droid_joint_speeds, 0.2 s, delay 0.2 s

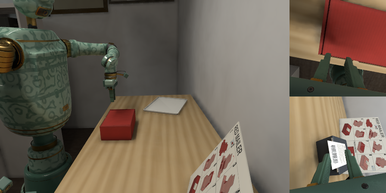R joints 70 83 -123 65 -122 -70 160, 411 -561 115, 79 52 -34, 39 1 92, 30. L joints 91 45 -101 128 108 -97 114, 353 163 163, 0 1 -100, 1 -100 -1, 30. Torso joints 370. Base. Camera 620 -892 490, -7 96 -29, 100 7 -3

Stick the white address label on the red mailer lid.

[-1.36, -1.03, 0.31, -1.41, 2.18, -1.63, -0.37, 0.73, 0.00, 0.00, 0.00, 0.00, 0.00, 0.00, 0.00, 0.73, 0.000, 0.000, 0.000, 0.00]
